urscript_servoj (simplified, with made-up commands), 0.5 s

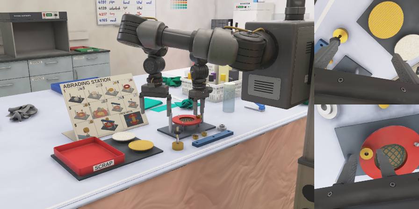R joints 87 9 -106 78 -74 1 159, 555 -94 94, 0 0 -100, -1 100 0, 40. L joints 102 31 -114 103 -70 6 98, 519 234 172, 0 0 -100, 90 44 0, 110. Torso joints 786. Base. Camera -500 1137 596, 72 -64 -28, -67 -74 -2
right: servoj([1.5250, 0.1608, -1.8496, 1.3697, -1.2838, 0.0140, 2.7789])
right: rq_move(161)
left: servoj([1.7842, 0.5330, -1.9893, 1.8048, -1.2257, 0.1117, 1.7107])
left: rq_move(0)
set_torso([0.786])
set_base([0.000, 0.000, 0.0000])

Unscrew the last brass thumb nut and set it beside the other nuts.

right: servoj([1.4865, 0.1540, -1.8615, 1.3331, -1.2568, -0.0075, 2.7623])
right: rq_move(222)
set_base([0.000, 0.000, 0.0004])
